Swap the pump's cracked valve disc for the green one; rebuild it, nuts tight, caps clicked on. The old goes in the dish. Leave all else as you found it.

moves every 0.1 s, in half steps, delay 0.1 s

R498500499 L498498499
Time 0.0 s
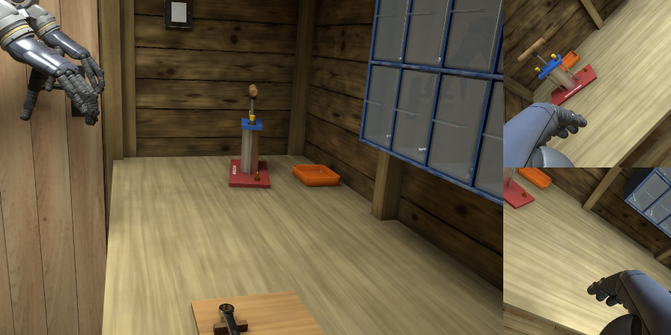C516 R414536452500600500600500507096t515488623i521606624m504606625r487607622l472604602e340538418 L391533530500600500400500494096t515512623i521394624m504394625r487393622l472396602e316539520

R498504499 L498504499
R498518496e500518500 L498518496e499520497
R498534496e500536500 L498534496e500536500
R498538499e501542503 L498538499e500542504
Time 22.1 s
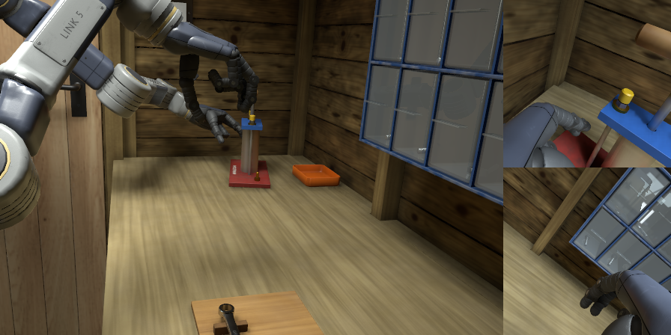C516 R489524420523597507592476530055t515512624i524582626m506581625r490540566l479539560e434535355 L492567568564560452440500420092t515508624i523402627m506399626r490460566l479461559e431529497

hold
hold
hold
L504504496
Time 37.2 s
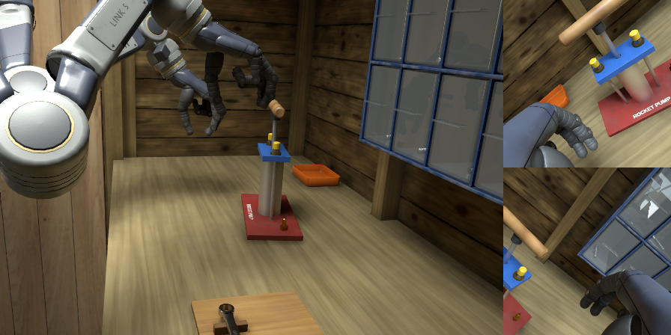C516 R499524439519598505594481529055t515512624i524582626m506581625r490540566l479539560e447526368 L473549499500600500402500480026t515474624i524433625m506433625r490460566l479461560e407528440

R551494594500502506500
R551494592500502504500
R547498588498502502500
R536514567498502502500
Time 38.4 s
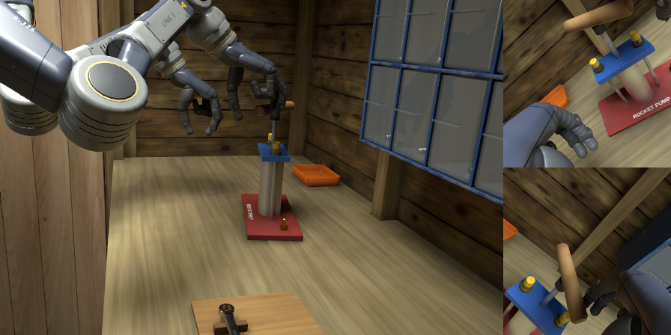C516 R501532465514599504595486527055t515512624i524582626m506581625r490540566l479539560e453520388 L473549499500600500402500480026t515474624i524433625m506433625r490460566l479461560e406528440

R467498521t500505500i500496500m501496500
R488498494t500512500i500488500m501488500
R511502464t500512500i500488500m500488500
R533510465500496506500t500507500i500493500m500496500
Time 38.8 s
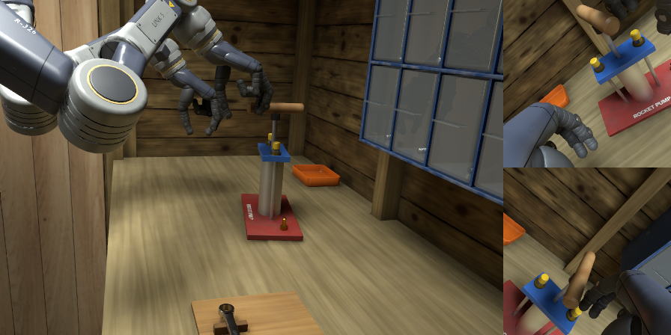C516 R498532464514599503595486527036t515521624i524572626m507572625r490540566l479539560e452522387 L473549499500600500402500480026t515474624i524433625m506433625r490460566l479461560e407528440

R549516484498490512500t501512498i499494499m499494498r500500499l500501499
R556520502496488514500t500501500i500497500m500497500r500501500e516474505
R554522514496488514500t500502500
R538518513496492510500t501514496i499491498m500493498r500500499l500500499
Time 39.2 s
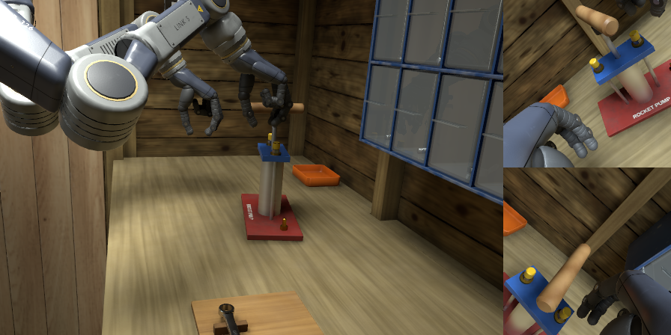C516 R510537464503600501594497535026t515526624i524567626m506567625r490541566l479540559e455518387 L473549499500600500402500480026t515474624i524433625m506433625r490460566l479461560e407528440

R522510509498496506500t500500501i501500500m500500501r500499500l500499501
R508502504500498502500i500502500m500501500
Rt499492502i501505501r500500501
hold
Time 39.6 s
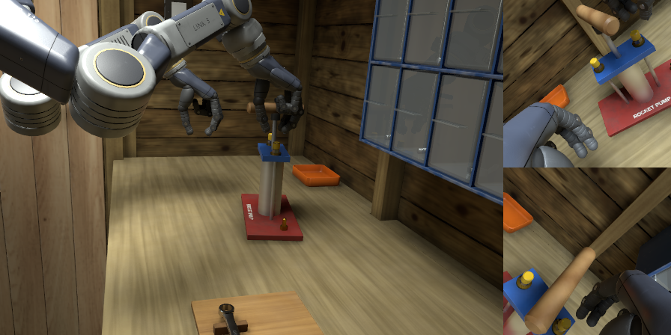C516 R513538465500600500593500537025t515528624i524567625m506567625r490540566l478539560e455516389 L473549499500600500402500480026t515474624i524433625m506433625r490460566l479461560e407528440

hold
hold
hold
R504514510
R509528520
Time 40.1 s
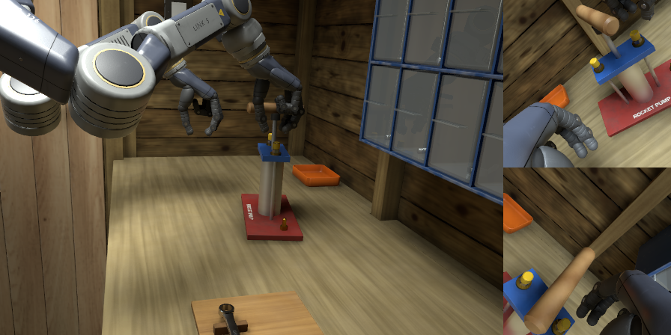C516 R513539466500600500593500537026t515527624i524567625m506567625r490540566l478539560e455516390 L473549499500600500402500480026t515474624i524433625m506433625r490460566l479461560e407528440

R509530518
R506526512
R500524504
R496522500
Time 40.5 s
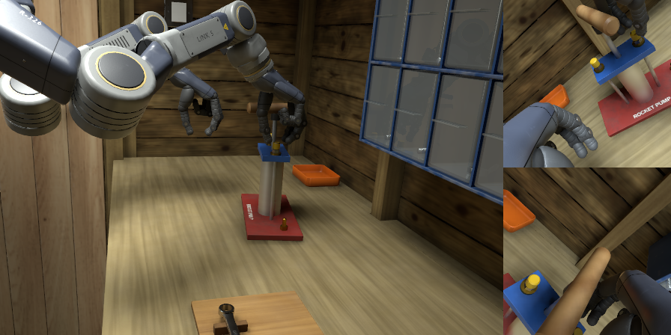C516 R515546469500600500593500537026t515527624i524567625m506567625r490540566l478539560e454518392 L473549499500600500402500480026t515474624i524433625m506433625r490460566l479461560e407528440

R498514500
R498504500
hold
Rt500504500i500496500m500497500
Rt500505500i500495500m500496500
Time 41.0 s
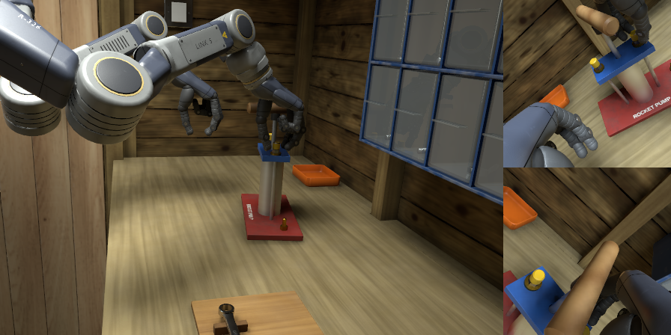C516 R515548469500600500593500537026t515527624i524567625m506567625r490540566l478539560e454519392 L473549499500600500402500480026t515474624i524433625m506433625r490460566l479461560e407528440

Ri500495500
Rt500504500i500495500m500496500
Rt500503500i500495500m500496500
Rt500501500i500495500m500496500
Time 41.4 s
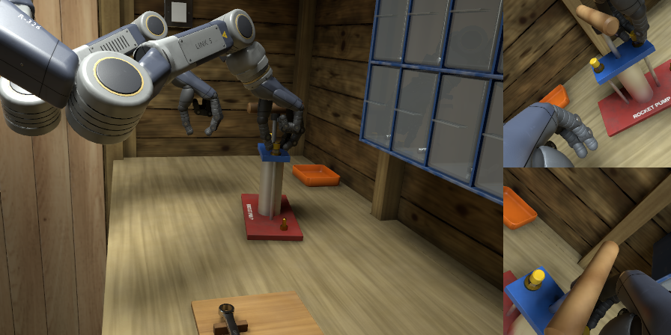C516 R515548469500600500593500537015t515531624i524561626m506562625r490540566l478539560e454519392 L473549499500600500402500480026t515474624i524433625m506433625r490460566l479461560e407528440

Rt500499500i500494500m500496500
Ri500494500m500496500
Ri500494500m500496501
Ri499499499m500496500
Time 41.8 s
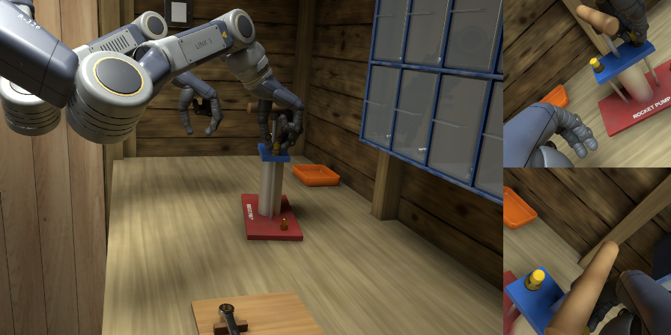C516 R515548469500600500593500537011t515531624i524555626m506557625r490540566l478539560e454519392 L473549499500600500402500480026t515474624i524433625m506433625r490460566l479461560e407528440

Ri499500499m500495500
Rt500502499i499496499m500499499
Rt501512497i498491498m500495497r500500498l501501498
Rt502519494i497488496m499492495r500500497
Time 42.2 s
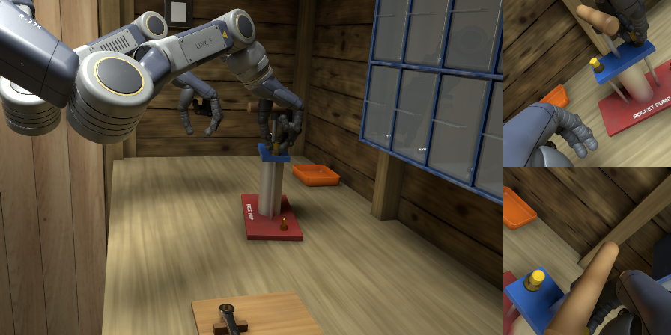C516 R515548469500600500593500537009t515531624i524555626m506555626r490540566l478539560e454519392 L473549499500600500402500480026t515474624i524433625m506433625r490460566l479461560e407528440

Rt502520493i497488495m499491495l501500497
Ri497488495m499490495r500500497l501500497
Rr500500497
Rm500491496r500500497l501500498
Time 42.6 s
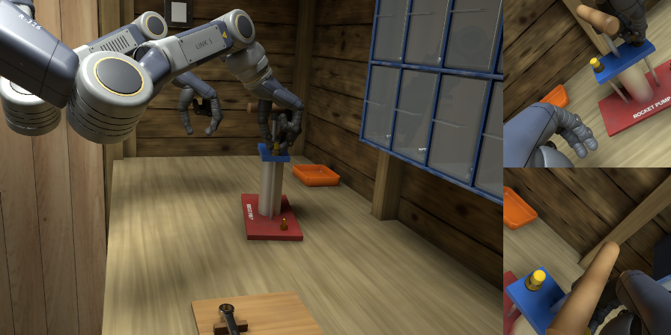C516 R515548469500600500593500537005t515533624i524553626m506554625r490540563l479539556e454519392 L473549499500600500402500480026t515474624i524433625m506433625r490460566l479461560e407528440

Rr500500497l500500498
hold
Rr500501497l500500498
hold
Rr500501498l500501498
hold
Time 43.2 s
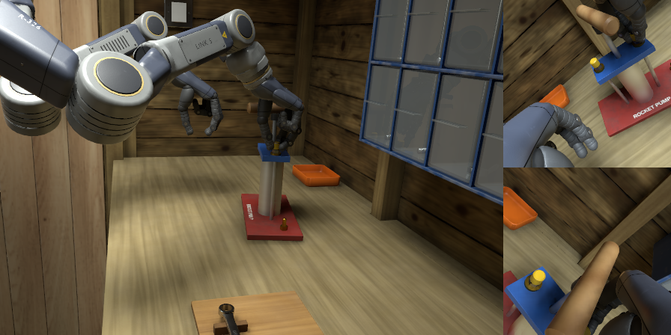C516 R515548469500600500593500537006t515533624i524553626m506554625r490541558l479540552e454519392 L473549499500600500402500480026t515474624i524433625m506433625r490460566l479461560e407528440

R498494498
R498492498i497488495r500501499l500501499
R498488498t502520493i497487495m499490495
R498486498t502522492i497486494m499489494l500501499
Rt502525490i496484493m499488493r499501499
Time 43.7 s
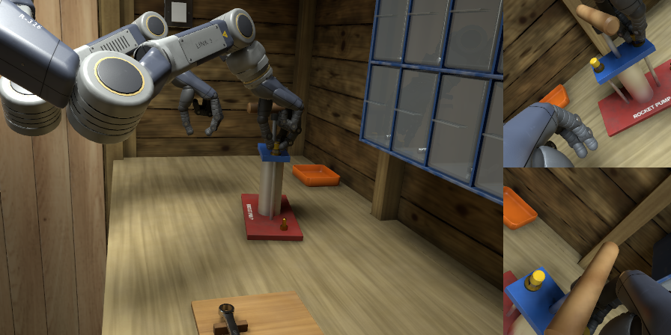C516 R515547469500600500593500537005t515533624i524553626m506554625r490541557l478541551e454518392 L473549499500600500402500480026t515474624i524433625m506433625r490460566l479461560e407528440

Rt502526489m499488493
R498488500r499501499
Rt503523491i495488494m499490495
R498500500t503518494i495489495m500492497r500501499
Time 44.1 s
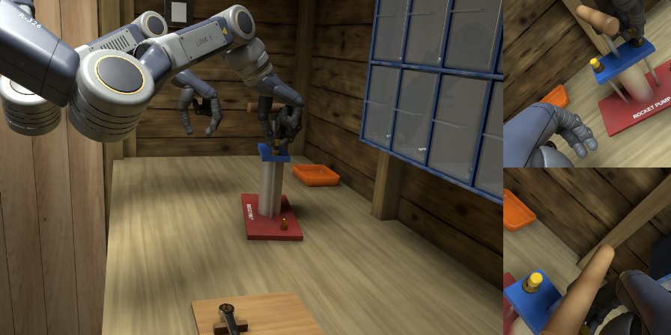C516 R515545468501600500593499537003t514535623i525551625m506554625r490542556l478542551e454518392 L473548499500600500402500480026t515474624i524433625m506433625r490460566l479461560e406528440

R498490500t503512497i496492497m500495498
R496478496t503510497i497492497m500496498
R493476474500504500500t502509497i498493497
R490484448500510500500t501509497e499506462 L498496498
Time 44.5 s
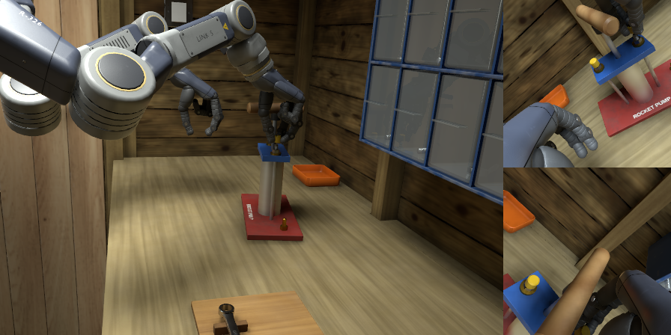C516 R515543468500600500593500537006t515533624i524552626m506555625r490543555l478542551e455517391 L473549499500600500402500480026t515474624i524433625m506433625r490460566l479461560e407528440

R487498423500516500500t501508498i498494498 L510488494
R485510411500518502500 L524480491500502500500
R487532417500512502500 L536470487
R490552432498506500500t501509498 L549462486500504500500
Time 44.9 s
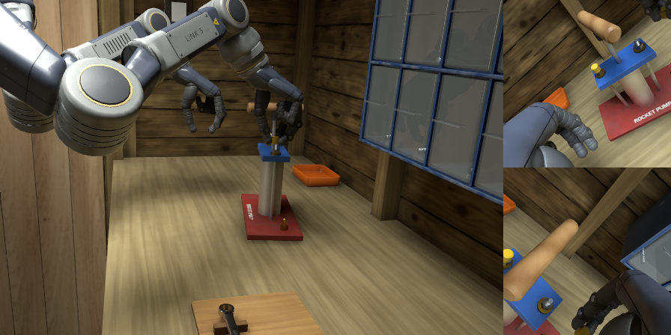C516 R513543451500600501597500526006t515532624i524552626m506554625r490543555l478542551e451524379 L477546498500600500402500481026t515474624i524433625m506433625r490460566l479461560e410525440

R492574446498504500500t501508498m500497499 L567460484e546458504
R492588456r500500501 L579466485500502500500e548456508
R491592460t501507498e453544468 L584478489e545464516
R491592460m500497499l501500501e453540470 L582492491500502498500e541472521
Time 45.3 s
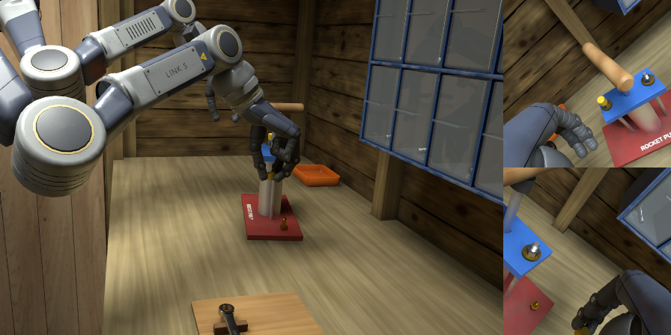C516 R511560439500600500597500524007t515532624i524552626m506555625r490543556l478542551e441534370 L492538494499600500402499483026t515474624i524433625m506433625r490460566l479461560e421516442

R491594460e451538476 L576498493e535478521
R491590464i499495498r500500501 L564502496e529484523
R493576476 L544502498e521486517
R494558490 L526502499e512492510
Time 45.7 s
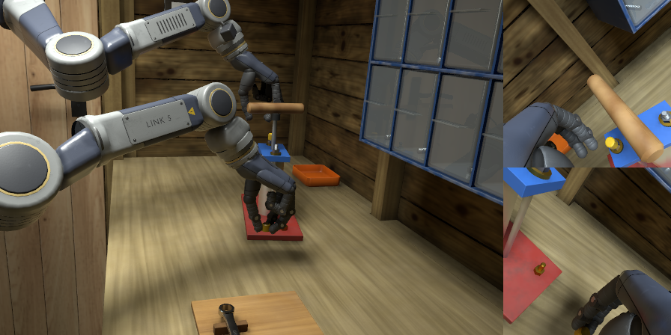C516 R510581431500600500597500523007t515532624i524552626m506555626r490543557l479542552e431542367 L509538493499600500401499483026t515474624i524432625m506433625r490460566l479461560e427512446

R496538498 L510500500
R498522500
R498510500
R498502500
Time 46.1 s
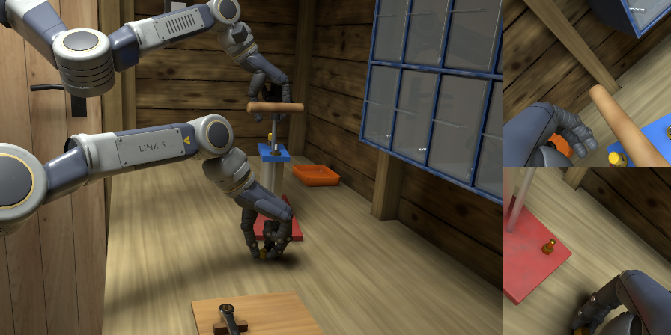C516 R510589430500600500597500524006t515532624i524552626m506555626r490543557l479542552e429543367 L511538493500600500401500483026t515474624i524432625m506433625r490460566l479461560e428512447

L498500500
hold
Rt501506499i499496499m500498499 L500502498
Rt500502500i500499500m500499500 L504512490
Rt500499500i500501500m500501500 L511524480
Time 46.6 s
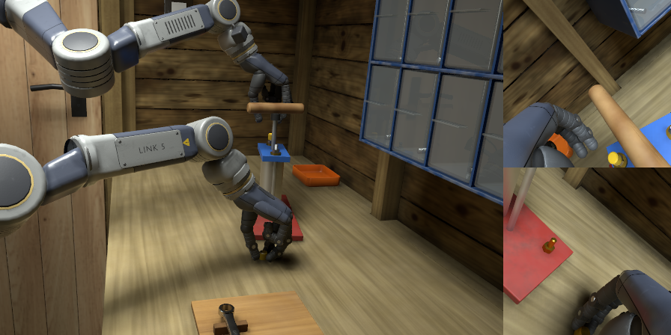C516 R510589430500600500597500523007t515532624i524551626m506555626r490543557l479542552e429543367 L511539493500600500401500483026t515474624i524432625m506433625r490460566l479461560e427512447

Rt500498500i500503500m500502500 L509528482
R498496502t500497500i500504500m500504500 L504526488
R498480502t500496500i500505500m500505500 L500524496
R498462502t500493500i500515500m500511500r500500502l500500502 L498522500t500496500i500503500m500504500
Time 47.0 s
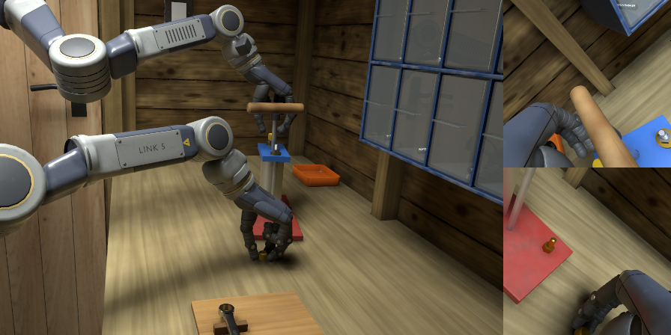C516 R510588430500600500597500523013t515529625i524555626m506558626r490543557l479542552e429543367 L514545489500600500401500483026t515474624i524432625m506433625r490460566l479461560e425515447

R498458502t500496500i499512500r500497504l500499503 L498514502t500495500i500504500m500505500
R498464502t501500500r500499504 Li500504500m500505500
R500474502l501497504 L498498500t500496500i500504500m500505500
R498484500r500500502 Lt500497500i500504500m500505500
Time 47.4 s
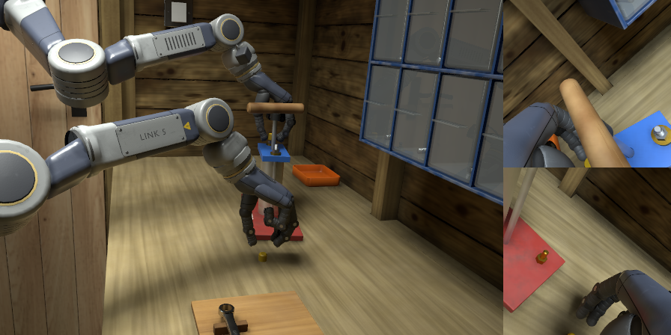C516 R510580430500600500597500523028t515525625i524567626m506567626r490541561l478540555e431541367 L514548489500600500401500483017t515469624i524436625m506438625r490460566l479461560e425516447

R498492500t500501500r500500502l501499503 Lt500496500i500504500m500505500
Rr500500502l500500502 Lt500501500i500505500m500505500
Rr500500502 Li500505500m500505500
Rr500500502l500500501 Li500505500m500505500
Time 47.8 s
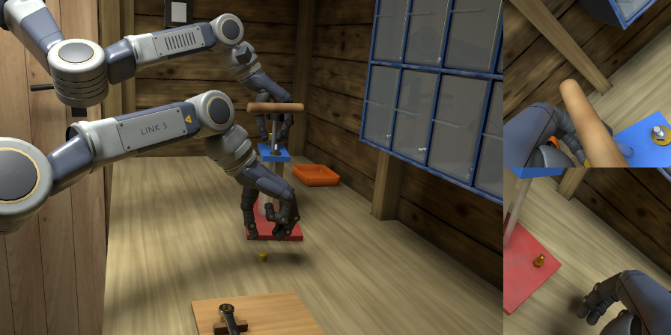C516 R510579430500600500597500523026t515526625i523567626m506568626r490541564l479539558e431541367 L514547489500600500401500483011t515468625i524442625m506443626r490460566l479461560e425516447

Rl500500501 Li500505500m500500499
Rr500499501 Li500505500m500499499
Rr500499501 Lt501492498i499503499m500504498
Rt500496501i500506501m500496497 Lt502482494i498507496m499510496r500500497l500500498
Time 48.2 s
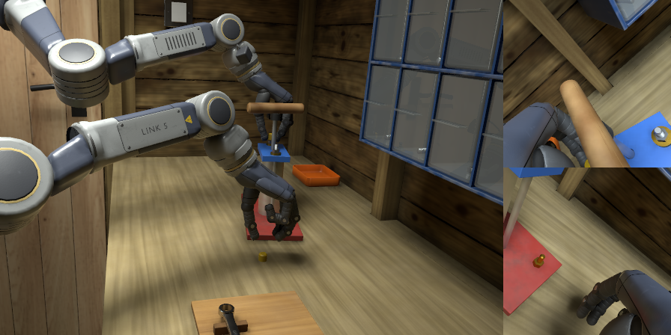C516 R510579430500600500597500523026t515526625i523567626m506568626r490541565l478539559e431541367 L514547489500600500401500483010t515470624i525446626m506444625r490460566l479461560e425516447

Rt500484502i498518502m499484486 Lt503473490i496511494m499514494l501500497
Rt500471500i497530500m499478469 Lt503473489i497513494m499514493r500500497
Rt500467498i493531497m500481459 Lr500500497l501499497
Rt500476497i494521496m501492465 Lr500500497
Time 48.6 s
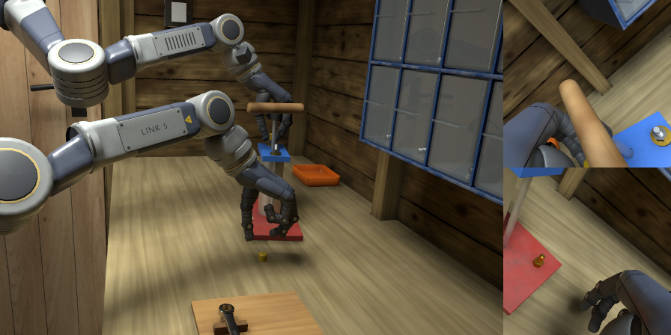C516 R510579430500600500597500523048t515506626i521591627m505548603r490540566l478539559e431541367 L514547489500600500401500483005t515466624i524447625m506446625r490460563l479461557e425516447

Rt500487497i495510497m501498483 Li496511495m498514492r500500497l500500498
Rm500499494 Lr500500497l500500498
Rm500500496
Lt502476490i497513494m503507496r500499497l500499498
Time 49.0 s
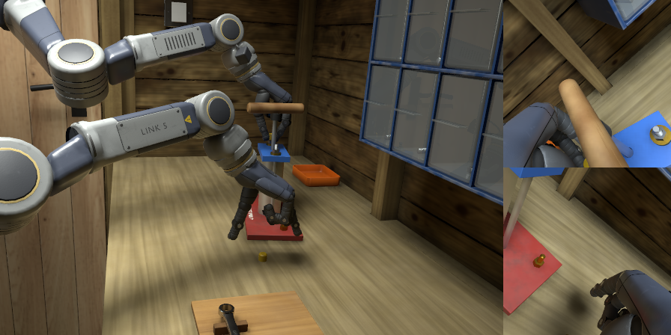C516 R510579430500600500597500523071t515488623i515606624m506543577r490540566l478539559e431541367 L513548489500600500401500483001t515465623i523446625m502451623r490460559l479460554e425516447

L500494504
L500490504
L500488502t501476490r499499499l500499498
L500486500
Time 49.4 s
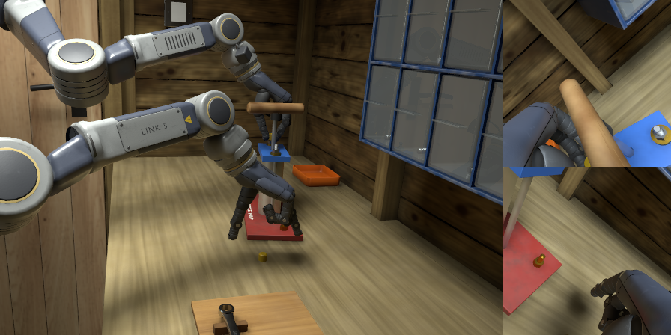C516 R510579430500600500597500523072t515488623i515606624m506544574r490540566l478539559e431541367 L513547489500600500401499483002t516465623i524446625m505450624r490459557l479459552e425516447

hold
Lt500476490r500499499
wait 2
L500484500
L500482500
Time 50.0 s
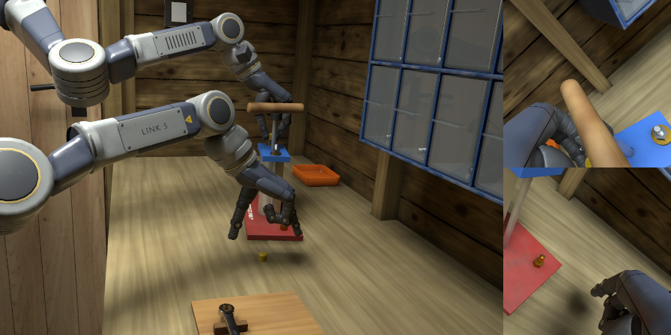C516 R510579430500600500597500523072t515488623i515606624m506544574r490540566l478539559e431541367 L513547489499600500401499483003t516465623i524445625m505449624r490458556l478458551e425516447

hold
L498496502
Lt498484494i497511495m501507496r500499500
Lt498485495i497511496
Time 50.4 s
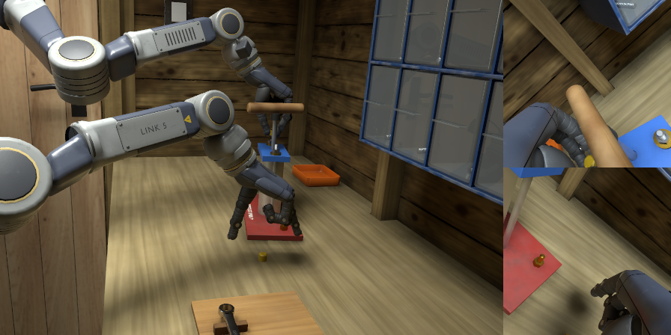C516 R510579430500600500597500523072t515488623i515606624m506544574r490540566l478539559e431541367 L514545489500600500401500483002t515464623i525445625m505448624r490458556l478458551e426515447

hold
Lt501485495i496512495m500505498
Rt500504501i500498500 Lt506489497i496512496m500504499
Rt500515502i500490502 L496490500t505495499i500501500m500503500r500500499
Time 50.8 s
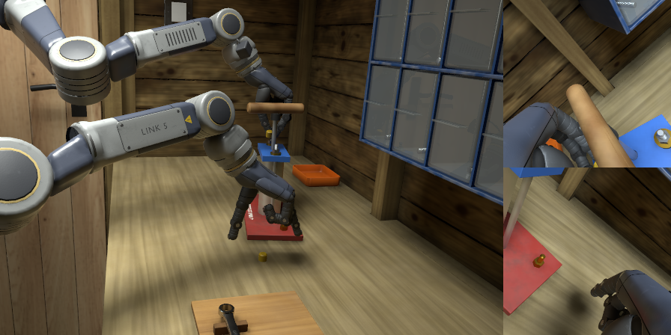C516 R510579430500600500597500523072t515488623i515606624m506544574r490540566l478539559e431541367 L514545489500600500401500483000t511458622i522453622m506451623r490457556l478458551e426515447

Rt500517499i500488502 L494480500t503505503i502493503m500497502r500501502l500501502
Rt500514496i500484496 L478480503500498500500t503500502i502497503m500498502r500503510l501503509
Rt500511489i500488492 L476488503
Rt501511485i500488485 Lt501496500
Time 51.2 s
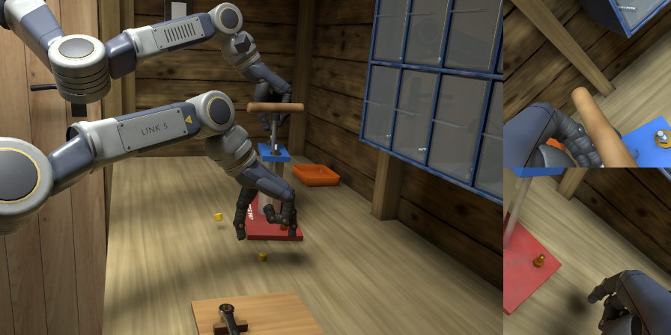C516 R510579430500600500597500523045t515506621i515588624m506544574r490540566l478539559e431541367 L511542490500600500402500483000t515461624i524448626m507449625r490459562l479461556e425515445

Rt501511487i501490486 Li499503499m499502499
Rt501513492i501490491 Lt501491497i498505498m499505498r500500499l500499499
Rt501510497i501490496 Lt501486495i498507497m499507496r500500497l501500497
Rt501506499i501490499 Lt501494498i499503499m500503499l501500497
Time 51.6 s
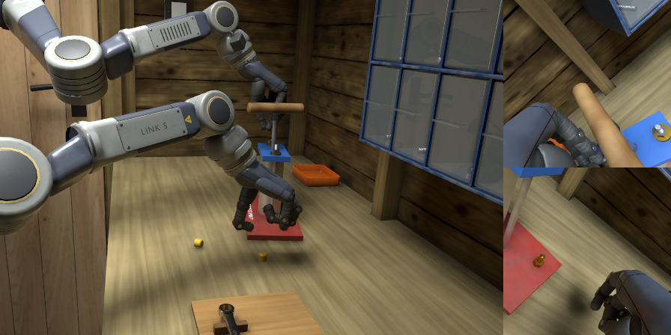C516 R510579430500600500597500523024t516520607i516575608m506544574r490540566l478539559e431541367 L511542490500600500402500483000t515459624i523451625m506450625r490460565l479461559e425515445

Rt501507500i501495500 Lt501497499i500501499m500501499r500500497l501500497
Ri501495500 Lr500500497l500500497
Rt499496499i500498499 Ll500499498
Rt500496500i500498500 Lr500499498
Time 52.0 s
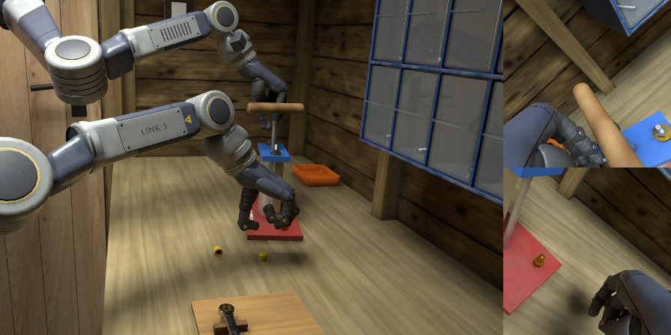C516 R510579430500600500597500523012t517528607i518567608m506544574r490540566l478539559e431541367 L510542490500600500402500482000t515459624i524450625m506450625r490460561l479461555e425515445

Rt500501500i500499500 Ll500499500
Rt500503500 Lr500499500
Rt500504500
Rt500501499i500497499
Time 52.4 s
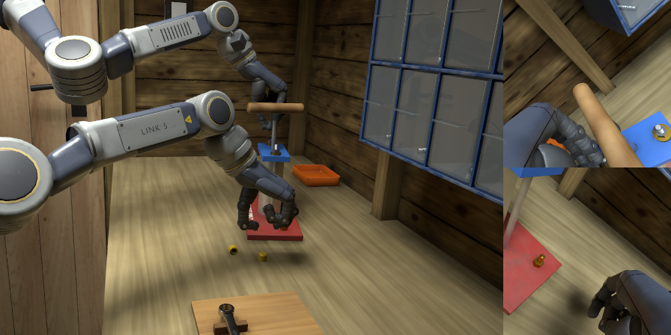C516 R510579430500600500597500523013t517527607i518566608m506543574r490540566l478539559e431541367 L511542490500600500402500482000t515458624i524450625m506450625r490459560l479460555e425515445

Rt501502500i500499500
Rt500501499i500498499
Rt500501500i500501500
hold
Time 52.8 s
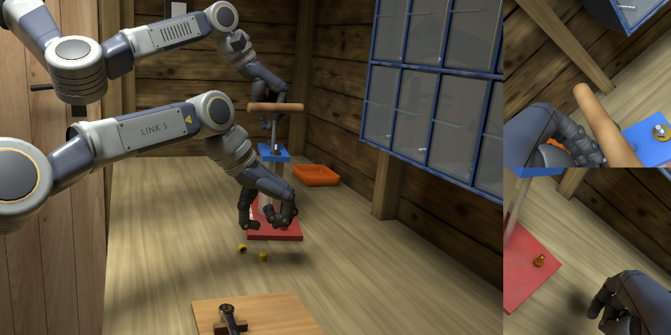C516 R510579430500600500597500523010t517529606i518564607m506543574r490540566l478539559e431541367 L511542490500600500402500482000t515458624i524450625m506450625r490459560l479460555e425515445

hold
hold
hold
hold
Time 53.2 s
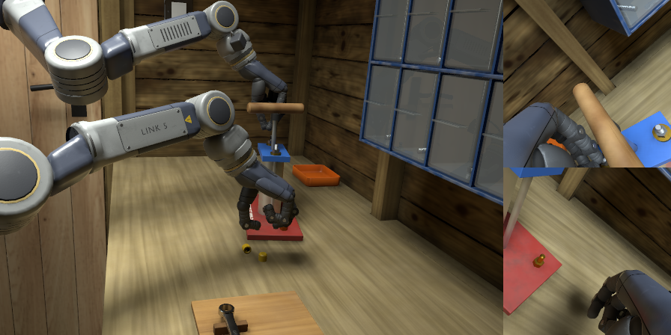C516 R510579430500600500597500523010t517529606i518565607m506543574r490540566l478539559e431541367 L511542490500600500402500482000t515458624i524450625m506450625r490459560l479460555e425515445

R492502510484498495500t500497500i500503500 L496496510
R485506522468498491500t500496500 L493492522t500501500i500499500m500499500r500500501l500500501
R483506527462498489500 L491490536t500508501i501491501m500491501r500500502l500501502
R483506525462498491500 L490488548t500514501i501485501m500484501r500502503l500501504
